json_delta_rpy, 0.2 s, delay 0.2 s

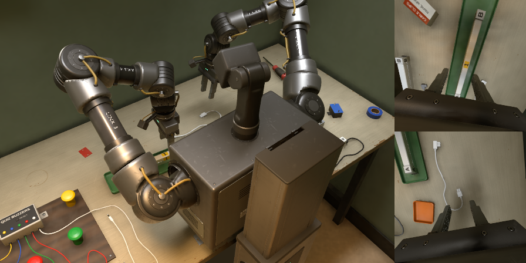R 489 -238 876, 1 18 -98, 100 -8 0, 44. L 359 43 881, 0 0 -100, 99 -15 0, 56. Base. Camera -404 497 1801, 56 -43 -70, -61 -79 0

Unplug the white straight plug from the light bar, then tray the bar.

{"done": true}
